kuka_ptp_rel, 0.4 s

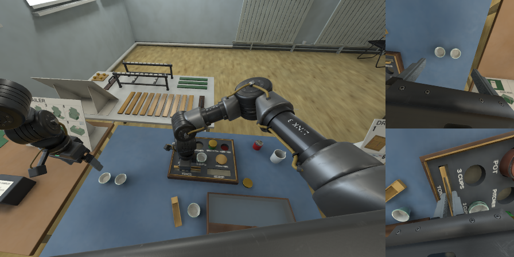R joints 84 0 -112 97 -69 -9 -72, 424 -14 61, 0 0 -100, 98 -20 0, 13. L joints 122 53 -131 131 -67 4 144, 400 359 223, 0 0 -100, 31 95 0, 110. Torso joints 801. Base. Camera 127 -8 693, 65 -7 -76, -11 -99 0

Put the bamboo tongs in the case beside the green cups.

R: PTP_REL {A1 -1.62, A2 -0.27, A3 -0.94, A4 -1.80, A5 1.02, A6 -1.05, A7 -0.92}
R: GRIP(8.9)
